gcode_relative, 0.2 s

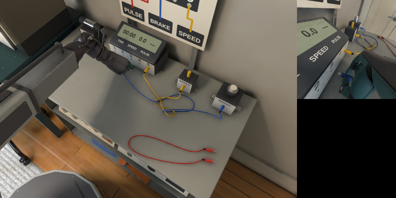R 749 257 30, 39 15 -91, 34 -94 0, 0, tips 18 36 105, 19 57 104, 7 32 70, -8 28 65, -17 31 56. Base. Camera 456 -329 827, 29 42 -86, 79 -61 -3

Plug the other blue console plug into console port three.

G91 G1 X6.9 Y3.3 Z-0.5 A0.0 B-0.3 C-0.9 S0.0
